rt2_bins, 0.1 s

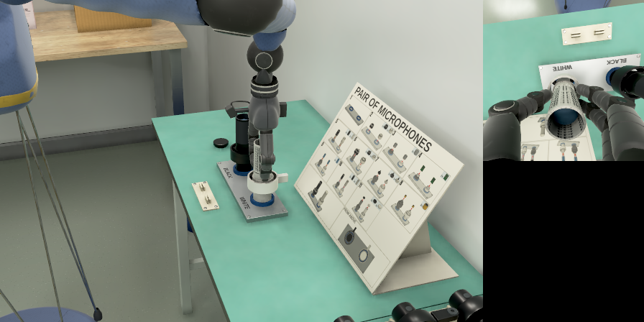R 624 -324 911, 0 0 -100, 27 96 0, 43, tips 0 -34 177, 15 32 179, -15 32 178. Base. Camera 138 -1417 1576, 32 82 -48, 93 -37 0

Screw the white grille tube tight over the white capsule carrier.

0 128 128 128 128 128 164 182 128 128 128 128 128 128 128 128 128 128 128 128
